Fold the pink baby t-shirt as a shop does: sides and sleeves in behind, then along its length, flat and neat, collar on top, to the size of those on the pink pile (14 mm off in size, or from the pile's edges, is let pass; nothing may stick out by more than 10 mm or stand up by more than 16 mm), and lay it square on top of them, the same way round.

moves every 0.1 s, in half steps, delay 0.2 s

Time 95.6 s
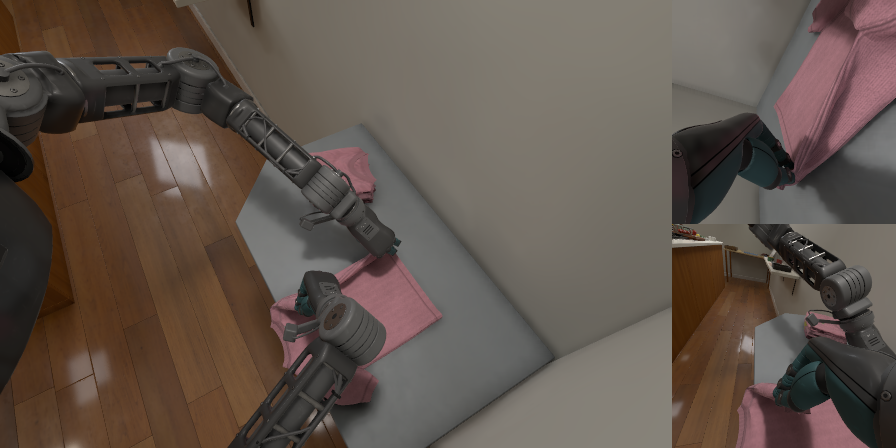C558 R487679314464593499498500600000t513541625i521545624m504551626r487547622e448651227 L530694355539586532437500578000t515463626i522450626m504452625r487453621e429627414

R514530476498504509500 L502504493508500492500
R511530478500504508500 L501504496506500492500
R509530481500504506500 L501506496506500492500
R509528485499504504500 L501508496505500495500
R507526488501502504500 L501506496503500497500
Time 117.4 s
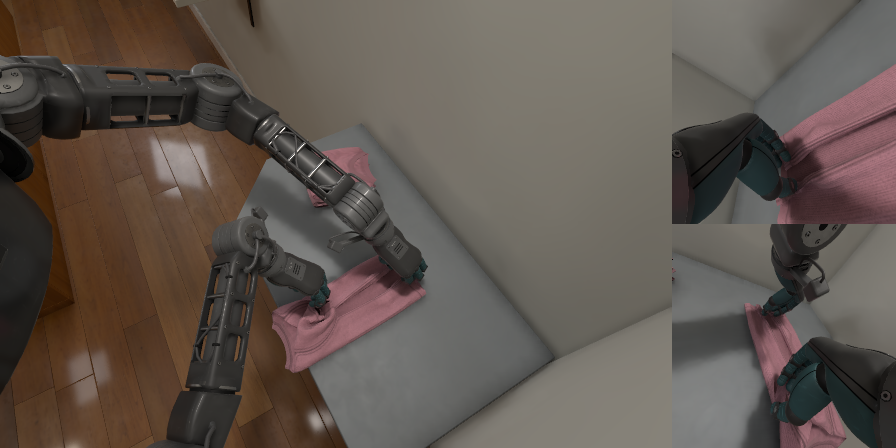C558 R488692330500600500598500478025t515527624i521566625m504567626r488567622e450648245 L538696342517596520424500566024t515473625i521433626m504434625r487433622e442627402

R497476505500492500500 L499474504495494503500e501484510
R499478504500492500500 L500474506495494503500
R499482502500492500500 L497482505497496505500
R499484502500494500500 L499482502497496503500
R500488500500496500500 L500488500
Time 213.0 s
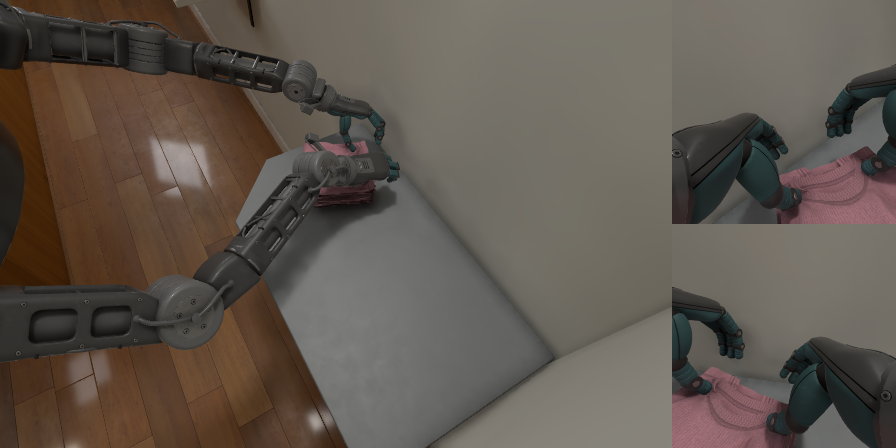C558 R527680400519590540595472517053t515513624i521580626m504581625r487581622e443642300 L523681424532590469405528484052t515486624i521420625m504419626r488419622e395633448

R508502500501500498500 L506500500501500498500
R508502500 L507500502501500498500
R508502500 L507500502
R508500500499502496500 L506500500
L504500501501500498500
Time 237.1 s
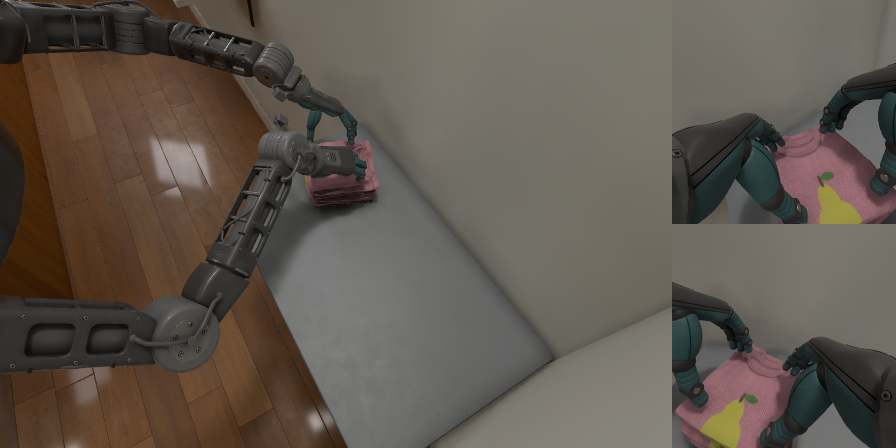C558 R504675397500594535598494517085t515496624i521596626m504597626r487597622e442646293 L501676420511594468402506483085t515504624i521403625m504403625r487403621e384629460

R500520500 L500520500
R500518500 L500518500
R500514500 L500514500
R500510500 L500510500
R500508500 L500506500
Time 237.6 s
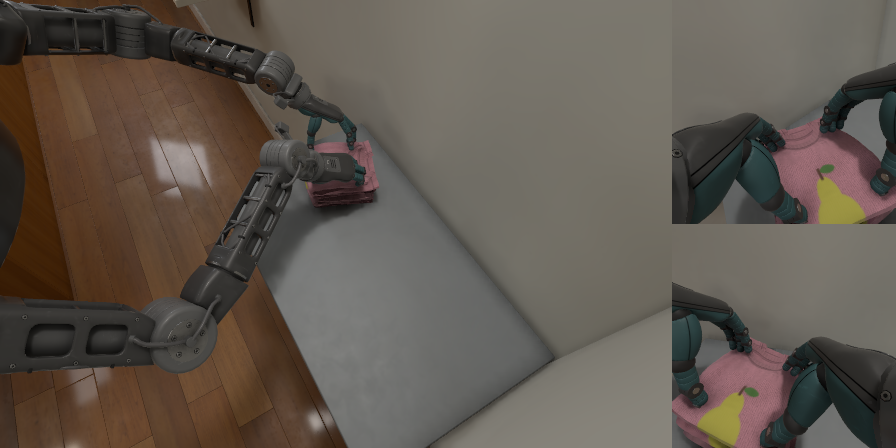C558 R504680397500594535598494517085t515497624i521596626m504597626r487597622e441648293 L501681420511594467402506483085t515504624i521403625m504403625r487403621e384631459

R502504499 L502504499
Lt500499500
R504500501500502500500 L504502501500502500500
R506502500t499501501 L506500500
R506500500500502500500 L508500500500502500500
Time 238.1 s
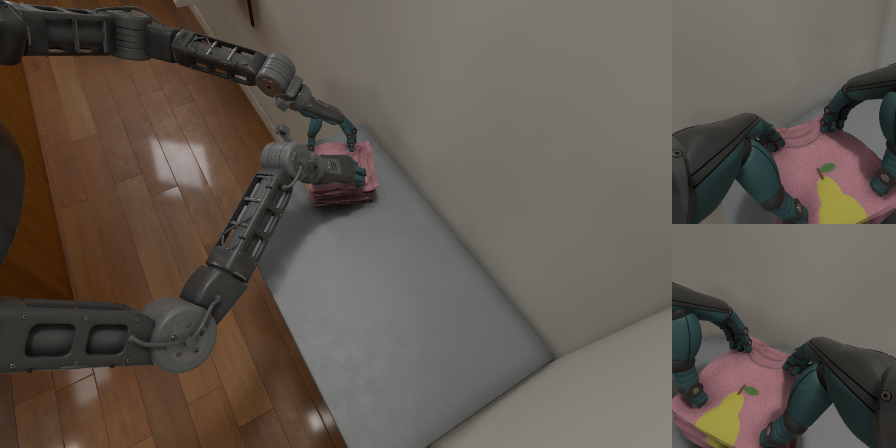C558 R504681397500594535598494517085t516496624i521596626m504597626r487598622e440648293 L501682420511594468402506483086t515504624i521403625m504403625r488403621e385631459

R506500500t498501500m500500499 L508500500t499498501
Rt499500500r500496500 L506500500
R504500499t500505501i500497501m500499500r500494500 L504500501499502498500t499497501
R504500499500502500500t500511501i499494500m500497500
L502502501t499496500
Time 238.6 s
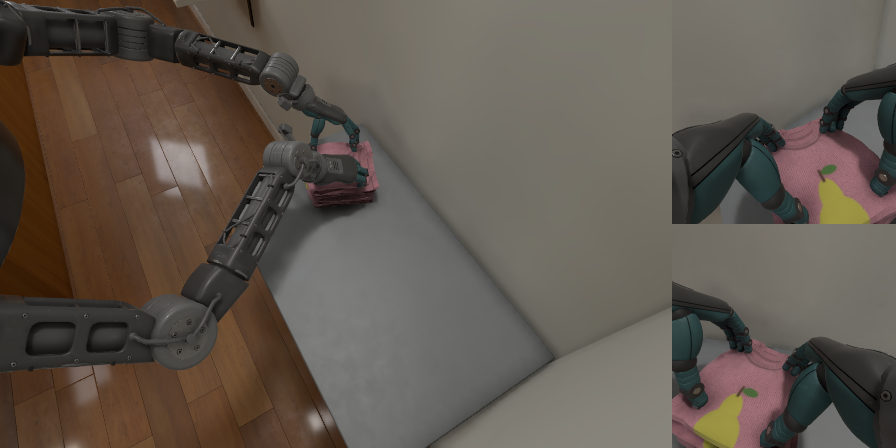C558 R505681397500594535599494516085t515496625i521596626m504596625r487595622e441648294 L503682420511594467401506484087t515505624i521403625m504403625r488403621e386631458

Ri500497500 L502502501
Rt500502500i500499500m500498500r500496500
Rt500500499 Lt498497500
Rt500498499 L500500500500500500500
Rr500497500
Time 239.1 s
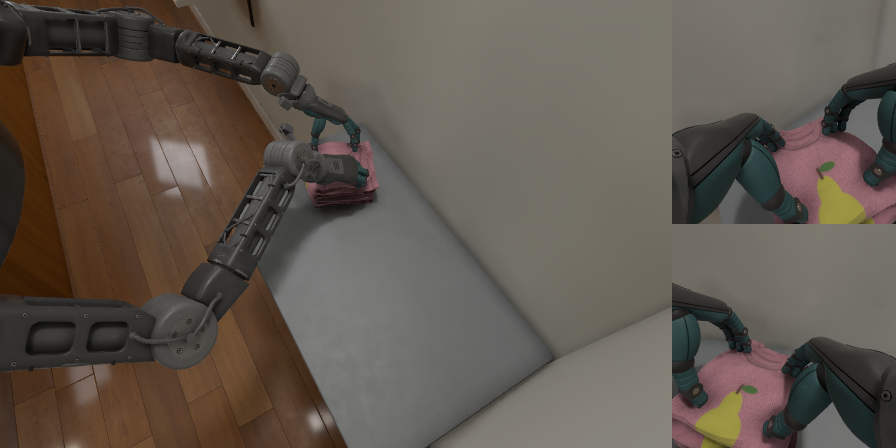C558 R506681397500594535599494515071t516505626i521590626m504593625r487590622e441647295 L503682420511594467401506485085t516503624i521403625m504403625r488403621e386631458

Rm500498500r500497500
Rr500497500
Lt499498501
hold
Rt499499500r500499500 Lt499499501
L502502499
R502502499
L504502499t499500500r500502500
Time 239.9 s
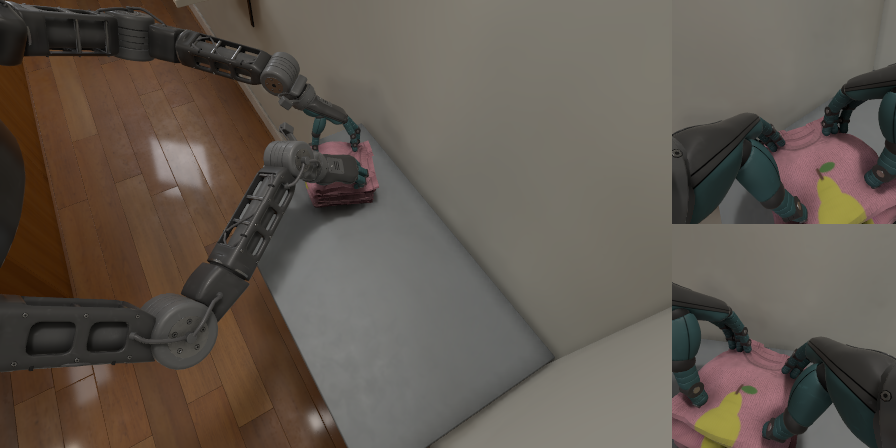C558 R506681397500594535599494515072t516504625i521589626m504591625r487586622e441647295 L503682420511594467401506485084t515503625i521403625m504403625r488403621e386631458

R504500501 L504502501t500496500i500503500m500502500r500506500
R504500501 L506502500500502500500t500491501i500505501m500503500
R506500500500502500500 L506500500t500487501i500507501m500504500
L506502498t500491501m500503500r500502500
R504500501 L506502500t499497500i500501500r500502500
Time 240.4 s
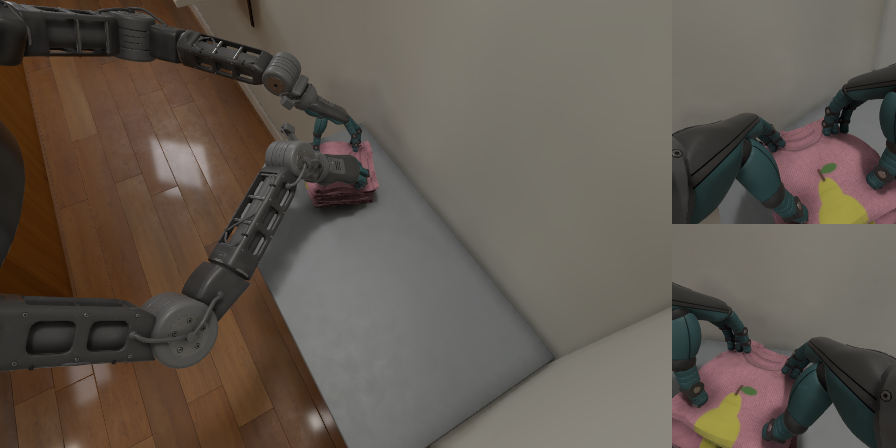C558 R506681397500594535599494515073t515502625i521589626m504590625r487585622e441647295 L504682420510594467401506486082t516502625i521406626m504405625r488408621e387631457

R504502501 Lt499501499r500503500
R506500500500502500500 L506502500499502498500t499501499i500498499
Lt499501499
R502500499 Lm500501500r500502500
L502500499i500501500r500502500
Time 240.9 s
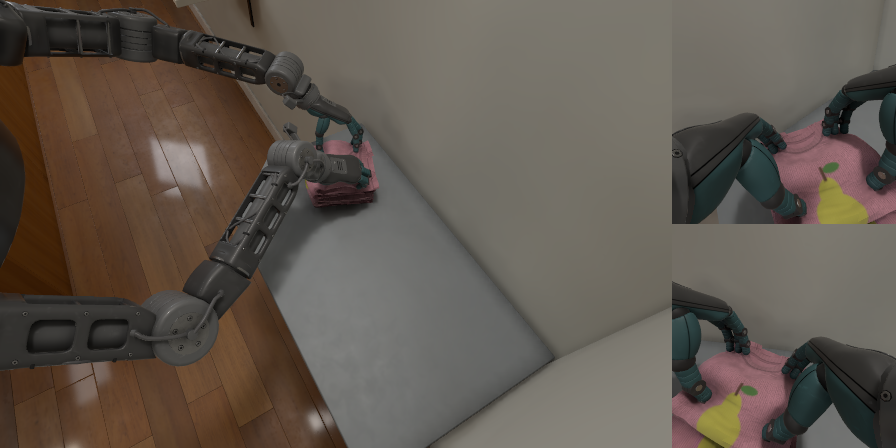C558 R508681397501594535599494513073t515502625i521589626m504590625r487585622e441647296 L505682420510594467401506486075t516498625i521409626m504408625r488411621e389631456

Lm500502500r500502500
Lr500502500
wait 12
Rt500499500i500502500m500502500r500502500 Lt499500500i500499500m500499500r500499501
Rt500494500i500508500m500507501r500509501 Lt499505500i500493500m500493500r500492501
Rt500488499i500514499m500514500r500518500 Lt499510499i500490500m500486500r500486500
Rt500488498i500513498m500514500 Lt499511499i500490499m500486500r500482499
Rt500490497r500510499 Lt499510498i500494499
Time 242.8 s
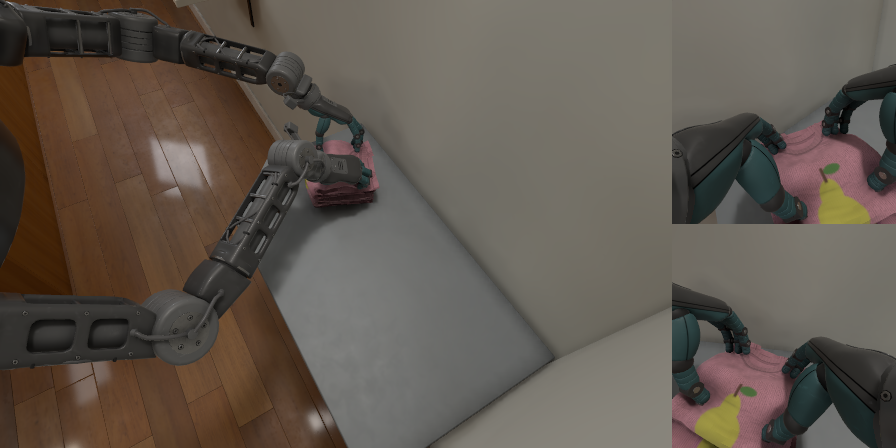C558 R508681397501594535599494513078t515500625i521593626m504593625r487588622e441647296 L506682420510594466401506487079t516501624i521407626m504408625r488412622e389631456

Rt499493498r500506499 Lt499507498i500495499r500493500
Lr500498500
Rr500502500
hold
Rt500501500 Lt499500500
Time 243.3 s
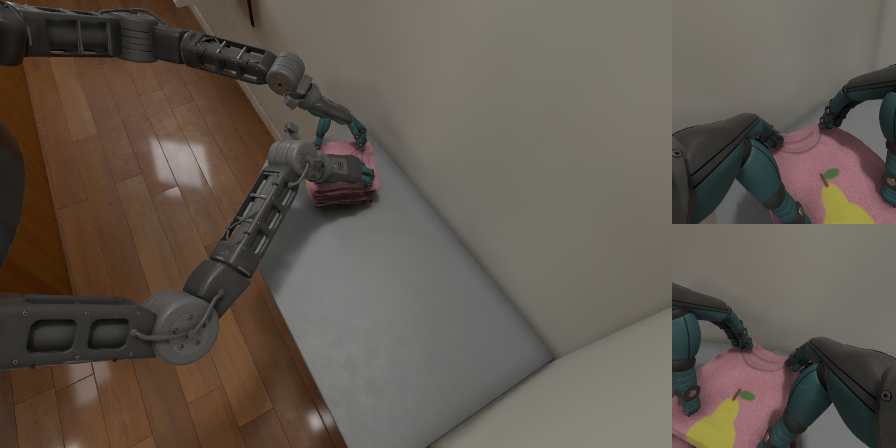C558 R508681397501594535599494513096t515486622i521605624m504606625r487606622e441647296 L506682420510594466401506487096t515513623i521395624m504394625r487393622e389631456

hold
Rt500502500 Lt499499500
hold
Rt500502501 Lt500499500
hold
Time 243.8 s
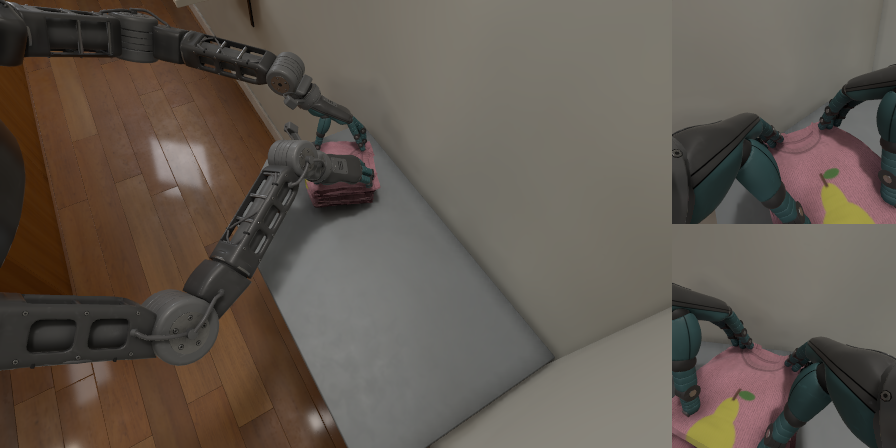C558 R508681397501594535599494513096t515486622i521605624m504606625r487607622e441647296 L506682420510594466401506487096t515514622i521394624m504394625r487393622e389631456

Lt500498500
hold
Rt500501500 Lt500497500
Lt500497501
Lt500496501
Lt499495501
